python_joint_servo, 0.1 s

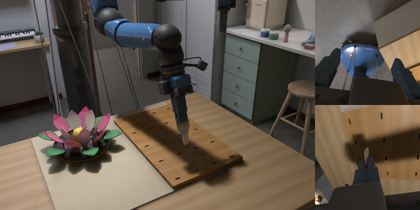R joints 42 17 81 -1 -82 98, 464 -570 154, 20 -19 -96, -61 74 -27, 3. L joints -22 32 82 0 -113 21, 571 22 279, 0 0 -100, 0 -100 0, 94. Torso joints 836. Base. Camera 553 -1325 581, -18 87 -45, 98 19 -3
right.servo_j([0.739, 0.296, 1.408, -0.012, -1.424, 1.712])
right.gripper.move(0.003)
left.servo_j([-0.376, 0.552, 1.428, -0.002, -1.979, 0.375])
left.gripper.move(0.094)
torso.move(0.836)
base.move(0.000, 0.000, 0.000)

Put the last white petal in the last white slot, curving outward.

right.servo_j([0.825, 0.190, 1.603, 0.028, -1.536, 1.613])
right.gripper.move(0.004)
left.servo_j([-0.375, 0.552, 1.427, -0.002, -1.978, 0.375])
